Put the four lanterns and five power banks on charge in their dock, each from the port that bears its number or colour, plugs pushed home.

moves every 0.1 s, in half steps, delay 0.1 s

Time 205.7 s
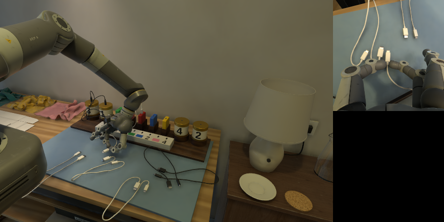C527 R439646442456584469429489570005t500483659i530597675m500511660r470607671e413521417

R500482500r500499500
R500490500r500497501e494496499
R500496500e494504501
Rr500495502
R500500500r500495502
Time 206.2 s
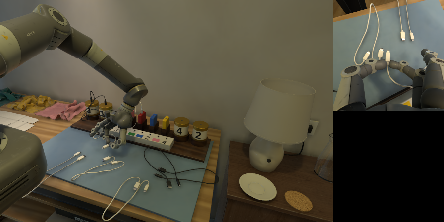C527 R439641442456584469429490570005t500483659i530594676m500511661r470600674e411518417

hold
R502490500502498500500
R504474503506494503500
R505454505511486504500
R509438506517480505500
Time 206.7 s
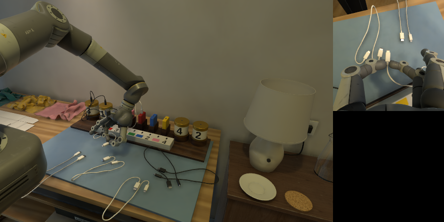C527 R440637442456585470427486567005t500483659i530594676m500511661r470596676e411516416

R509434506519476505500t500506497
R509436504521474506500t500507496i500501500m500490494
R509440506521474506500t500508496m500489494
R511444508522474504500t500508495m500487493
R515450509522472504500t500509495m500486492
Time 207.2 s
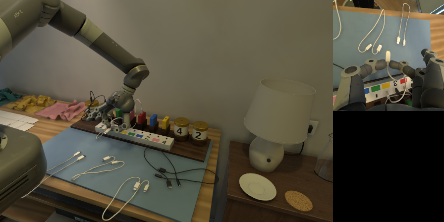C527 R442620444458588477415471543005t500483659i530595676m500511661r470596676e408501412

R516454511520472504500t500510494m500484491
R522458516520474504500i500499500
R525464521520474504500r500499501
R529472521520472502500
R530476524522472502500
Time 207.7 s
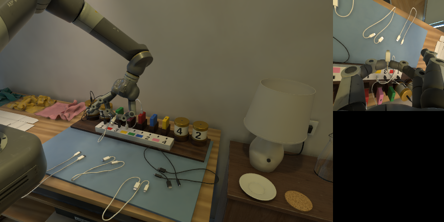C527 R448608449461591485408462512005t500483659i530594676m500511661r470595676e409493409

R532482524522472502500
R534486524520472500500
R534490526520474500500e516508503
R534494526520472500500
R534496524520472500500
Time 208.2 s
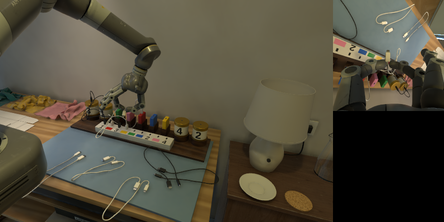C527 R457604456463593493410462479005t500483659i530594676m500511661r470595677e414492408

R536496527521472498500
R536496527521472498500
R536496527521472498500
R536498529521472498500
R536498527521472496500
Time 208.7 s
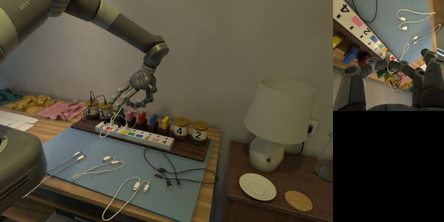C527 R467603464465594501420470448005t500483659i530594676m500511661r470595677e421494409

R537496529521472496500
R537494529521472496500
R539496529519472495500
R541498532519474493500
R543500534519474493500
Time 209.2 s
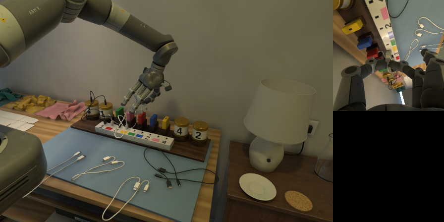C527 R478602472467594509437485424005t500483659i530594676m500511661r470595677e429498409

R545502534519472493500
R549514535520472491500
R550530537520472491500
R543552534518476493500
R534576526511484496500
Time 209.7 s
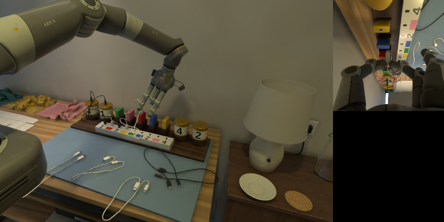C527 R491607483470594517460504408005t500483659i530594676m500511661r470595677e440507410

R521578518507494497500
R509558508
R502534500
R500520498
R504514499t500507496m500488493r500499500
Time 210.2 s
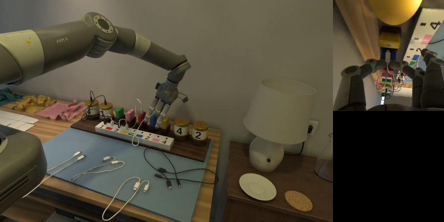C527 R495623486470594520465508407005t500483659i530594676m500511661r470595677e448522410

R511508498500500500500t500505497i500499500m500492495
R513504494
R516502493i500501500
R515500495i500501500r500501500
R511498496
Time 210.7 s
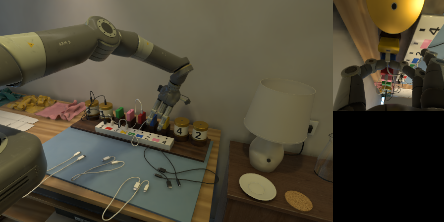C527 R498624485470593520465509407005t500483659i530594676m500511661r470593677e450524409

R507498497
hold
R500494498
R498486498
R498478500
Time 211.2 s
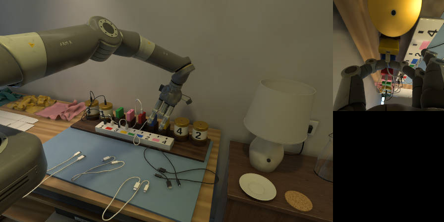C527 R499623484470593520465509407005t500483659i530594676m500511661r470595677e451524409

R498476500
R500480500
hold
R500498500
hold
hold
